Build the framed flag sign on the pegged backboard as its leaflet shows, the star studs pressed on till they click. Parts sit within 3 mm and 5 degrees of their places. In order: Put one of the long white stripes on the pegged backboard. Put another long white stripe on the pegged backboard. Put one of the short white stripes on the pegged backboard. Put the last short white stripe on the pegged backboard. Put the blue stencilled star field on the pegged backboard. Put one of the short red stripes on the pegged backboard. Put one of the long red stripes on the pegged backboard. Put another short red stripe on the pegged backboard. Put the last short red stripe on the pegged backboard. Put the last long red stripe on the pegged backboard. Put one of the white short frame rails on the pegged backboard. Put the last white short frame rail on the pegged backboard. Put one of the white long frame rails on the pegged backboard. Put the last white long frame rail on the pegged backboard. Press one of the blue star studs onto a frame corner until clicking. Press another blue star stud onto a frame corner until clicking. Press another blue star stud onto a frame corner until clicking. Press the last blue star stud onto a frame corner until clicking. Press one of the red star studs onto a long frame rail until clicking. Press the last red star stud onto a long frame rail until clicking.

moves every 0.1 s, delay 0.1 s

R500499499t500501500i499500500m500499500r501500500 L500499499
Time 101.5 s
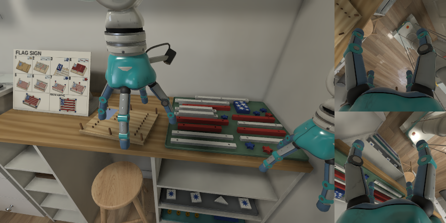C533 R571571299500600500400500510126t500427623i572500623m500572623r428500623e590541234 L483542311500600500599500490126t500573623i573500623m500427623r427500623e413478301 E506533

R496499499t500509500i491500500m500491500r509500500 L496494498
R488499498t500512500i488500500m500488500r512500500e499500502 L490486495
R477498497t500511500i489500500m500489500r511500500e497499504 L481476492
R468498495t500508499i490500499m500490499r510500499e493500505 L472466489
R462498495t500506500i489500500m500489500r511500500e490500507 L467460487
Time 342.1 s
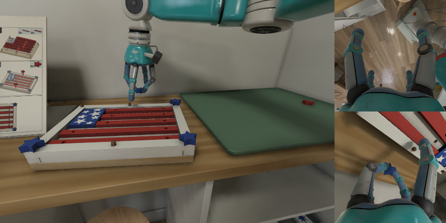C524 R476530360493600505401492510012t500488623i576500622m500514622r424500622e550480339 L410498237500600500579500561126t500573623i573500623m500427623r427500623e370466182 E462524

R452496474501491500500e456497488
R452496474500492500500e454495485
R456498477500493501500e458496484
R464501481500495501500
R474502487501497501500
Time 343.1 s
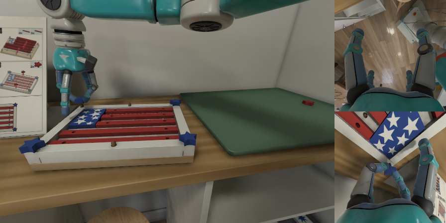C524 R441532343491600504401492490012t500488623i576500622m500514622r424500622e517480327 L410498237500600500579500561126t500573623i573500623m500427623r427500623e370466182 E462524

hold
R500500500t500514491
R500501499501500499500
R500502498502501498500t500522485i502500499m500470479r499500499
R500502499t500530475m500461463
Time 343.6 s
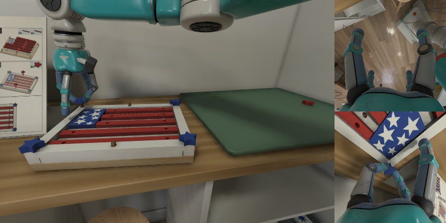C524 R441532343492600505401492490012t500488622i576500622m500514622r424500622e517480327 L410498237500600500579500561126t500573623i573500623m500427623r427500623e370466182 E462524

R500503499500500500500t500530474i501500500m500460461
R500504499t500530474i499500500r501500500
R500504499
R501504499t500529475
R501504500
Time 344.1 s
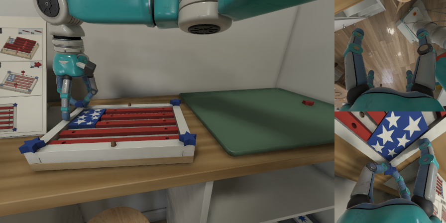C524 R441535343492600506401493491011t500490621i576500621m500514622r424500621e516481327 L410498237500600500579500561126t500573623i573500623m500427623r427500623e370466182 E462524

R500504500
R500506500
R500508500
R500509500
hold
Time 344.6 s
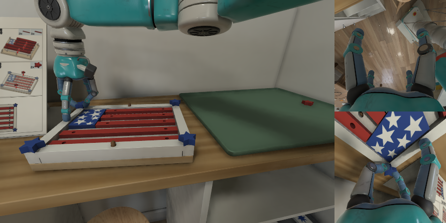C524 R441536344492600505401492491010t500490621i577500621m500514622r425500622e516482327 L410498237500600500579500561126t500573623i573500623m500427623r427500623e370466182 E462524

hold
R500504500
R501500499t500523483m500466473
R501499499t500509495i499500500m500486493
Rt500499500i501500500m500500501
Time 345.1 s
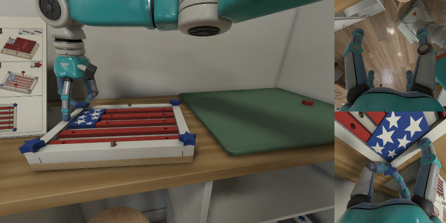C524 R441536343492600505401493491011t500490621i577500621m500514622r425500622e516482327 L410498237500600500579500561126t500573623i573500623m500427623r427500623e370466182 E462524

Rt500498500i501500500m500502500
Rt500497500m500502500
Rt500497500m500502499
Rt500496500i502500499m500502499r497500499
hold
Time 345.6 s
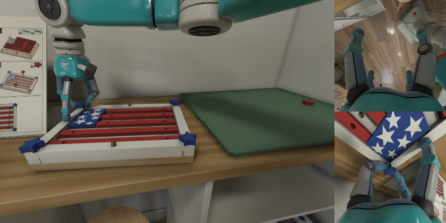C524 R441536343492600505401493491017t500486622i578500620m500517623r425500622e517482327 L410498237500600500579500561126t500573623i573500623m500427623r427500623e370466182 E462524

R501498499t500497500i502500498
R501490499i502500499
R502482500
R513480502500503500500i502500499r498500499
R527484504499507500500t500498501i508500496m500501501r490500494
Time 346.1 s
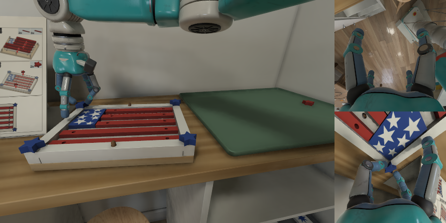C524 R442532343492600506401493491022t500483621i581500619m500518622r422500621e517480327 L410498237500600500579500561126t500573623i573500623m500427623r427500623e370466182 E462524

R541490506499511501500i511500493m500502501r487500492
R550495507499514500500t500497501i512500492r487500491e550502520
R555499508498517500500t500498501i508500494r490500493e553500518
R555501508498519500500i505500496
R555502508498520500500i503500497r496500497
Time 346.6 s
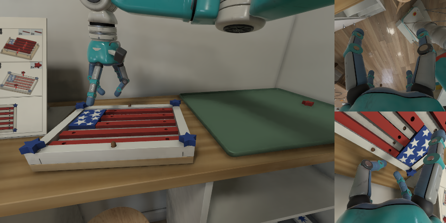C524 R464528347493600506401492513027t500480623i593500611m500520623r408500612e540479337 L410498237500600500579500561126t500573623i573500623m500427623r427500623e370466182 E462524

R555500509498521500500
R555501508497522500500r499500499
R554501508497523500500
R554501509498524500500
R555501508498525500500
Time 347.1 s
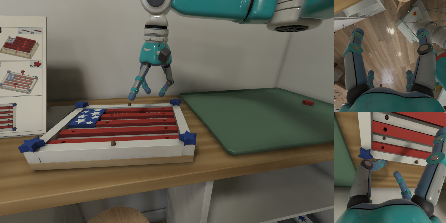C524 R497529352495600504417493556027t500479623i596500608m500520623r404500609e574479338 L410498237500600500579500561126t500573623i573500623m500427623r427500623e370466182 E462524

R555501508498525500500
R555501509498526500500
R555501509498527500500
R555502508498527500500
R555501508498527500500e536476478
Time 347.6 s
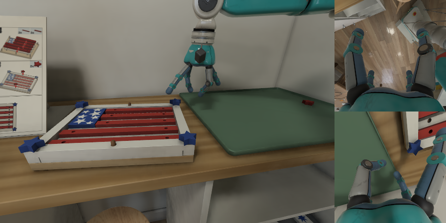C524 R524531356496600503450496586027t500479623i596500608m500520623r404500609e594473331 L410498237500600500579500561126t500573623i573500623m500427623r427500623e370466182 E462524

R555501509498527500500
R555501509498526500500
R555501509499526499500
R555501509499526499500
R555501508499525500500
